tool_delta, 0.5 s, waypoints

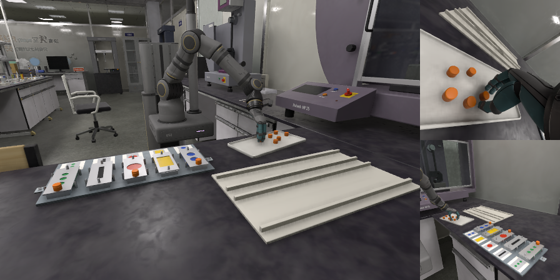R 195 293 812, 1 100 -7, 3 -7 -100, 27, tips 12 19 105, 18 58 105, 4 59 105. Base. Camera 1112, 0 35 94, 100 1 0

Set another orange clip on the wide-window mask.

R500500501500500500487t501506500i500495500m500491500 B500500500
